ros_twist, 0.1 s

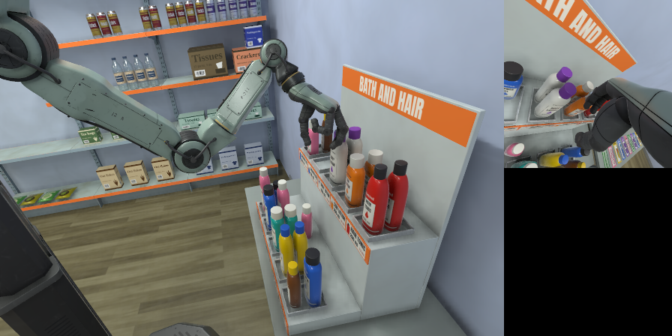R 574 -388 419, -14 -8 -99, 24 -97 4, 55, tips 19 19 148, 30 93 150, 8 93 150, -13 48 79. Base. Camera -33 -722 748, 60 62 -50, 66 -74 -12

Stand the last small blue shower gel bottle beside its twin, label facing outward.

twist: {linear: {x: 0.002, y: 0.103, z: -0.058}, angular: {x: 0.04, y: -0.12, z: 0.71}}
gripper: {position: 0.055}
thumb: {thumb_x: 0.000, thumb_y: 0.000, thumb_z: 0.000}
index: {index_x: 0.000, index_y: 0.000, index_z: 0.000}
middle: {middle_x: 0.000, middle_y: 0.000, middle_z: 0.000}
ring: {ring_x: 0.000, ring_y: 0.000, ring_z: 0.000}
cmd_vel: {linear: {x: 0.000, y: 0.000}, angular: {z: 0.00}}
